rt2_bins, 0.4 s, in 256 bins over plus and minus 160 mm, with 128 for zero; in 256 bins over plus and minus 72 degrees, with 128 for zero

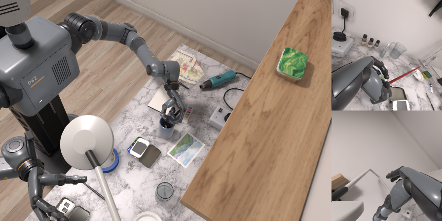R 525 -289 379, 93 36 -9, 38 -88 29, 96, tips 17 -13 122, 29 106 124, 6 107 125, -18 107 121. L 543 170 124, -1 -88 -47, -96 -13 26, 0, tips 17 -34 108, 25 -55 109, 6 -45 63, -14 -43 56. Camera 752 -339 1062, -22 50 -84, 84 53 9

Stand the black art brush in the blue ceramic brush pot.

0 128 128 128 128 128 128 0 128 128 128 128 128 128 128 128 128 128 128 128 128 128 128 128 128 128 228 128 131 128 129 122 128 128 129 135 128 130 135
